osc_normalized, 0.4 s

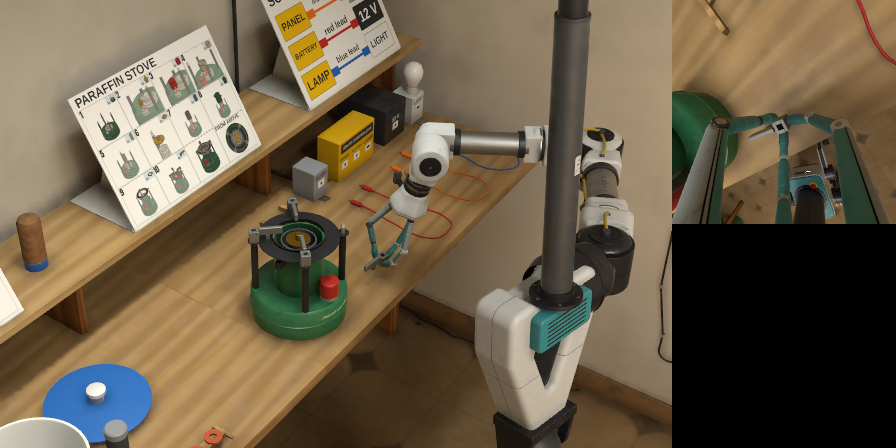R 588 -181 48, 22 20 -96, -76 -58 -29, 17, tips 0 -17 199, 10 6 198, -14 7 199. Base. Camera -728 1181 1534, 59 -54 -59, -67 -75 2

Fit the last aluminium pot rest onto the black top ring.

[-0.003, 0.040, 0.095, 0.010, 0.012, -0.055, 0.97, 0.000, 0.000, 0.000, 0.007, 0.002, 0.004, 0.000, -0.006, -0.002, 0.000, 0.000, 0.000]
